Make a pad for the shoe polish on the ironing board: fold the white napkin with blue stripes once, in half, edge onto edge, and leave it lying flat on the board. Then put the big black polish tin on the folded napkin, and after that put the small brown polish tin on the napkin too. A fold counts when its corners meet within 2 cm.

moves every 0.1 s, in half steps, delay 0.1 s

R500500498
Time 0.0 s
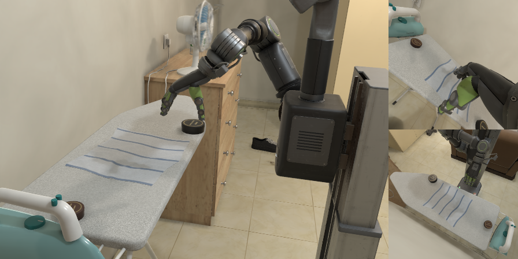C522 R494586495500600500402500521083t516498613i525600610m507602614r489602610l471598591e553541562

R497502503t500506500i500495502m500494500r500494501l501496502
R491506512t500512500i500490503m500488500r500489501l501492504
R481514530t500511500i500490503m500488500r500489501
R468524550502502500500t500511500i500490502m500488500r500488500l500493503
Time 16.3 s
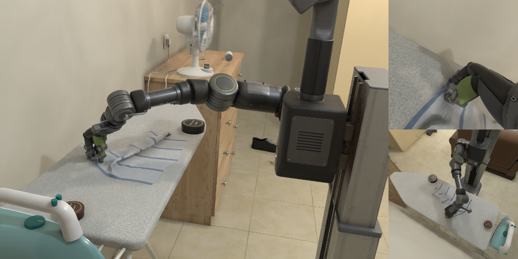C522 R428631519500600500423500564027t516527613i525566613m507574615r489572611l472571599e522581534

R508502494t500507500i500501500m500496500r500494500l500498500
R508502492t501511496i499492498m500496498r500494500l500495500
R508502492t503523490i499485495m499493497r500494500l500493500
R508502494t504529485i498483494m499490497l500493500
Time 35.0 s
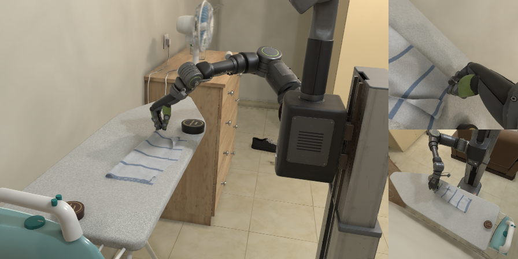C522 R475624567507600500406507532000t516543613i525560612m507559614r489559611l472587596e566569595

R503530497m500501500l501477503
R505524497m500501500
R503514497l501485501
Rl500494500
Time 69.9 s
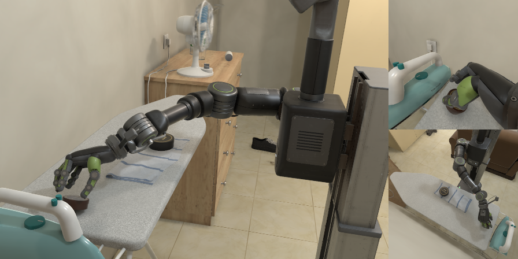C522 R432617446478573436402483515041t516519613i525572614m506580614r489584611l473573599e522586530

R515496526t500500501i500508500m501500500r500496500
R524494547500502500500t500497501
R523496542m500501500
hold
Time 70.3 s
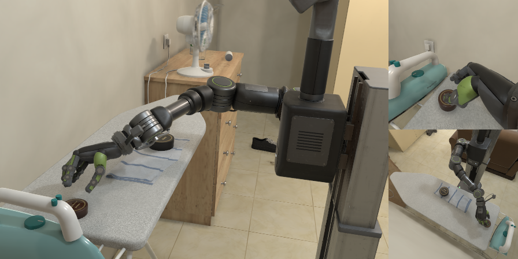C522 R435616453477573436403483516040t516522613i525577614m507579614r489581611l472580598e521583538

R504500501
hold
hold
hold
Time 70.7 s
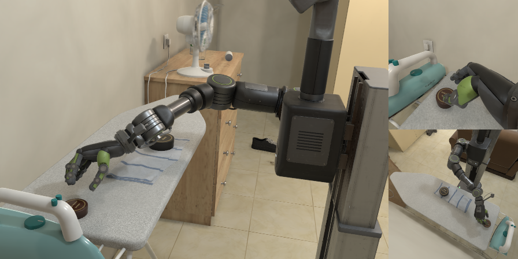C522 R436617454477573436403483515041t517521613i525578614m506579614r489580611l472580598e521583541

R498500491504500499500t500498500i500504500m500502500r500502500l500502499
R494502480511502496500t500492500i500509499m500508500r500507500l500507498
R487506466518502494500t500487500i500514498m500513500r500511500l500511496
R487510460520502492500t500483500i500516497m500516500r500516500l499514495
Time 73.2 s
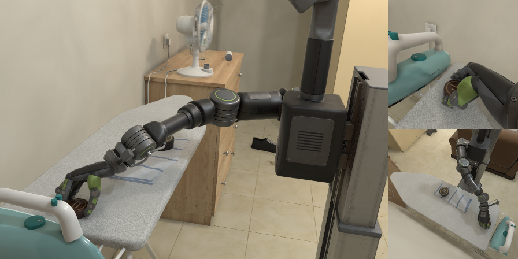C522 R433629446481583448402487515050t517516614i525579614m506585614r489583611l472582597e523589522

Rt502534490i499488499m500481498l500496501
R502494500m500480497r500494500l500493501
R502486502t502532490i499491499l500494501
R503474507t501526493i500502500m501484498r501497500
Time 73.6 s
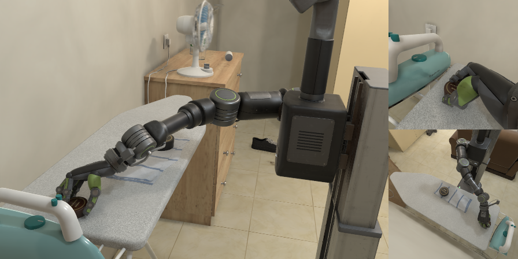C522 R433628446481583448402487515044t517518613i524569614m506586615r488583611l472577598e523589522

R509458516t500519496i500508500m501486498r501498500
R512456519t499514498i500510501m501487499r501499500
R512466519t499509499i500511500m501488499r501499500
R510482510t499507499
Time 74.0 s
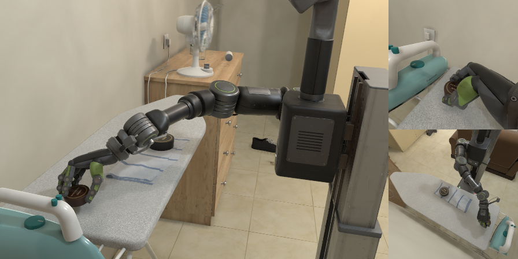C522 R434621449481583448402487515048t516517613i525575614m506586615r488584611l472576599e522584527

R505490505t500513498i500499500m500485498r501496500
Rt501524495i500491500m499484498r500496500
Rt503534490i499485499m499482497r500495500
Rt503535490i499489499r500494500
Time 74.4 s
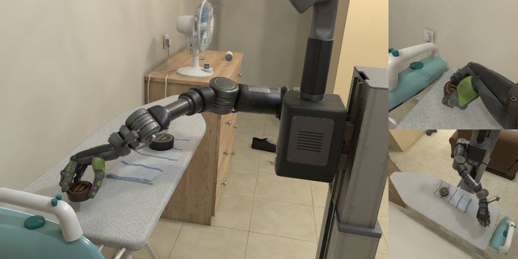C522 R435620451481583448402487515048t516516613i525575614m506585615r489583611l472576599e522582530

R503500503i499494499m500480496
R506500510t502530492i499500500m501481497
R512498521t501527493i500501500m501483497
R519496535t501524494i500503500m501484497r501494500
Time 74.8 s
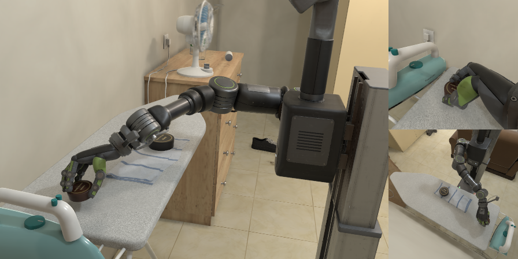C522 R436620452481583448402487515044t517518613i524571614m506586615r488584611l472576599e522582531

R529494552500502500500t500521495i500504500m501485498r501495500
R536496568t500520496
R541496579500502500500t500522495i500501500m500481497
R545498584500504500500t501526493i500497500m500480497
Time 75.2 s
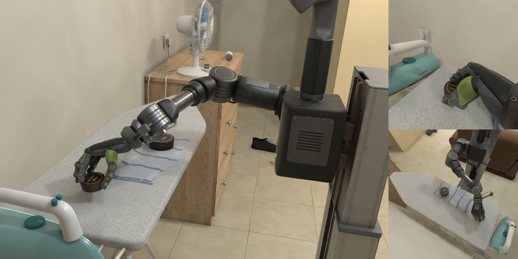C522 R441619464480583448402487516046t516518613i524574614m506586615r489584611l472576599e522578544

R546496586t501529492i500495500e528488593
R545496584502502498500t501531491i500495500m500479496r500494500e533494588
R545496584502502498500t501530492
R545498584t501527493i500499500m500483497
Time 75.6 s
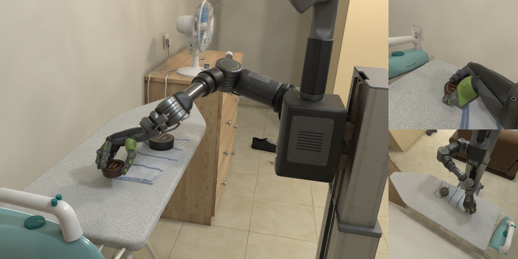C522 R451619482479583448403486518045t516518613i525571614m506586615r489584611l472576599e528575564

R545498584500502500500t501523495i500502500m500484498
R544498586t500519496i500504500m500485498r501498500
R543498584500502498500t500515497i500505500m500486498r501497500
R541500579500504498500r501496500
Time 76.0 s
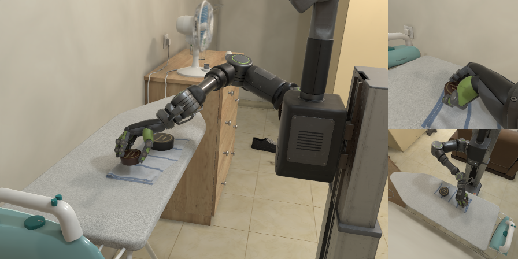C522 R460619500478583448403486520046t516518613i525573614m506586615r488584611l472576599e539574580

R533512561t500520496i499500500m500482497e551514546
R519532535t501529493i499493500m500480497r500494500e527522527
R509542514t502533490i499491499m500479496e508524512
R503538505502500498500r501494500
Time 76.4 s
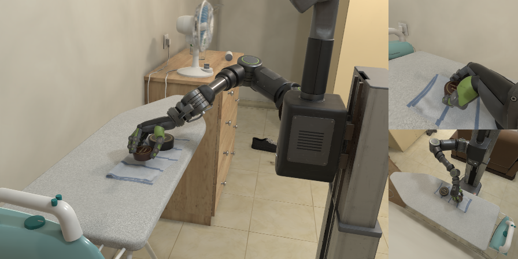C522 R465623511477583449403487521046t516518613i524573614m506586615r488584611l472576599e549576589

R500526498t501529492i500498500m501482497
R500520498t501526493i500501500m501483497
R500512498t501524494i500502500
Rt500519496i500504500m501484498r501498500
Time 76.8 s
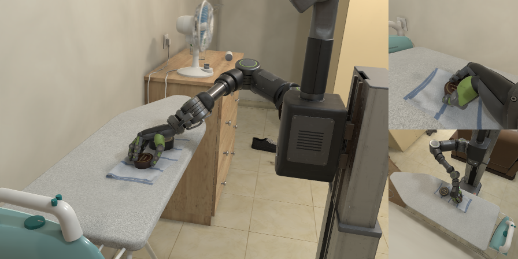C522 R466628511478583449403487521044t516518613i524570614m506586615r489584611l472576599e549579590

Rt499514497i500508500m500486498r500499500
R500502498t499510498i500510500m500487498r500499500
Rt499507499i500511500m500488499r500499500
Rt500504500i500503500m500494500r501500500
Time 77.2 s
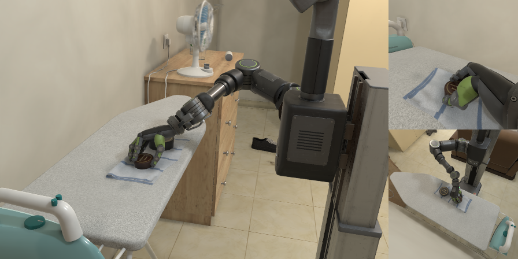C522 R466629511477583449403487521047t516517613i525574614m506586615r489585611l472576599e549579590

Rt500501500i500495500m500501500r501500500
Rt501501500i500494500m500502500r500501500l500501500
Rt501501500i500496500m500503500r500502500l500502500
Rt501500500i499499500m500503500r500503500l500503499
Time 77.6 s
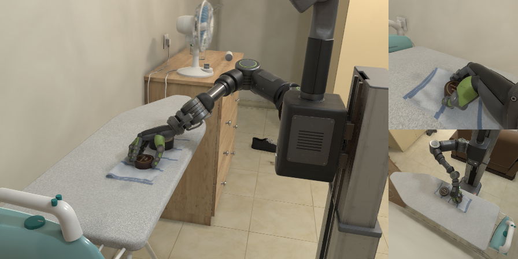C522 R466629511477583449403487521051t516514613i525575614m506587615r489585611l472576599e549579590

Rt500499500i499501500m500503500r500504500l500503499
Rt500494500i499512499m500508500r500508500l500504499
Rt500489500i500520497m500513499r499512499l500511497
Rt500489500i500523496m500513498r499511498l499515495
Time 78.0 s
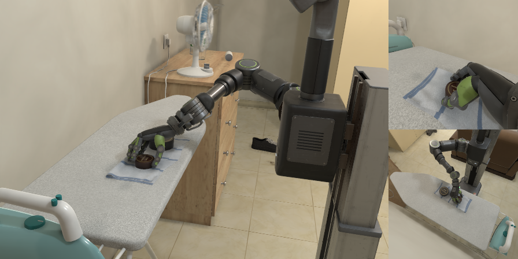C522 R466629511478583449403487521059t516512613i524580614m506594615r489593612l472579598e549579590

Ri501514497m500507499r500504500l499513495
Rt500497500i501506499m500501500r500499501
Rm500497501l500505498
R500494498m500496501
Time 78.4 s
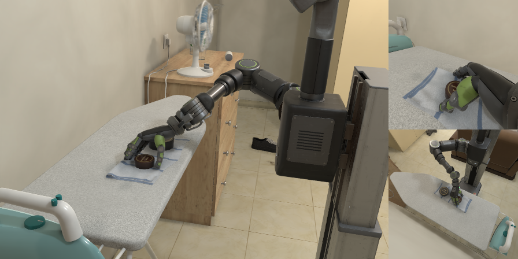C522 R466629511478583449403487521080t516503613i525596611m506603614r489599611l471591594e549579590

R500484498m500496500
R500466498m500497500
R500448498
R505438495
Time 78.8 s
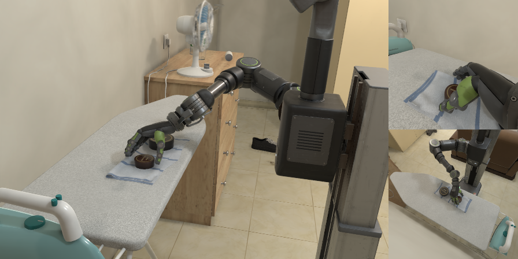C522 R465624511478583449403487521078t516503613i525596611m506598614r489598611l471594593e549578590

R512434494
R527434490
R545430484e523478505
R556432480e525484508
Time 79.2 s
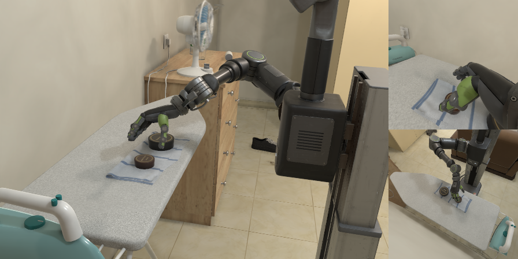C522 R469610510478583449403487521078t516503613i525596611m506598615r489598611l471594593e552572590

R556438478
R545452482
R530468486
R516484491
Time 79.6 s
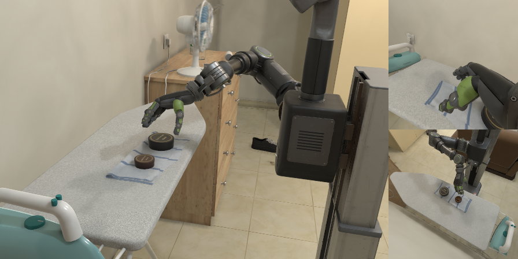C522 R480599506477583449403487521078t516503613i525596611m506598615r489598611l471594593e557568591

R507494495
hold
hold
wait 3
R499500496
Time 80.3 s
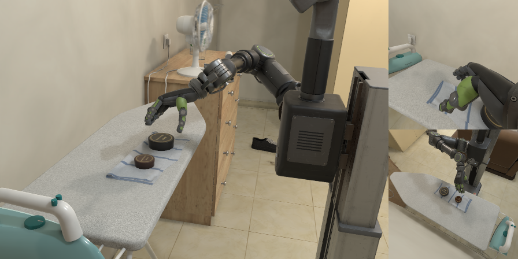C522 R481598506478583449403487521078t516503613i525596611m506598615r489598611l471594593e558567591

hold
R499500496
hold
hold
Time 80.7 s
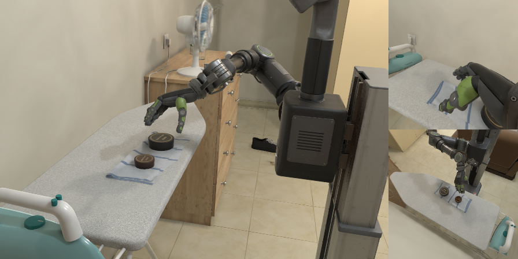C522 R481598506478583449403487521078t516503613i525596611m506598615r489598611l471594593e557567591

hold
hold
hold
hold
